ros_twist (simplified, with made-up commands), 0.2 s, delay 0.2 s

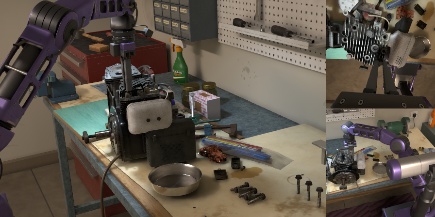R 504 360 249, -2 0 -100, 0 -100 0, 12. Camera 34 -1009 663, 37 87 -32, 91 -41 -7

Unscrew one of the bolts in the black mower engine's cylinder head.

twist: {linear: {x: -0.001, y: 0.000, z: 0.000}, angular: {x: -0.01, y: -0.04, z: -1.44}}
gripper: {position: 0.027}
